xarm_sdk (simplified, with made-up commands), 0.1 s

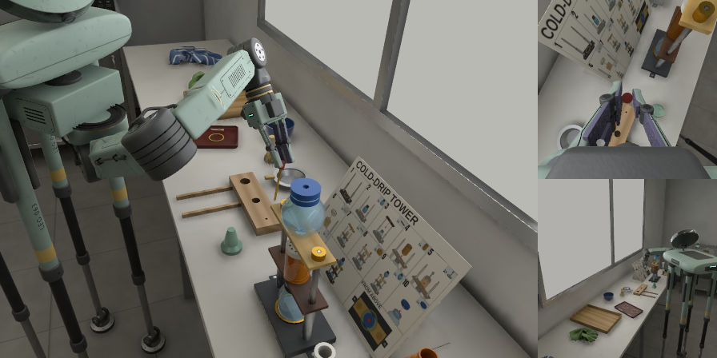R 609 170 252, 48 -20 -86, -40 -92 -1, 16. Base. Camera 903 -628 785, -31 76 -57, 92 40 4
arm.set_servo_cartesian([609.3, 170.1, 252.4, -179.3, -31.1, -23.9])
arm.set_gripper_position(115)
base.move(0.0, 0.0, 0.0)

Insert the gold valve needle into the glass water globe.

arm.set_servo_cartesian([634.7, 146.0, 295.5, -179.3, -28.9, -18.7])
arm.set_gripper_position(68)
base.move(0.1, 0.1, 0.0)
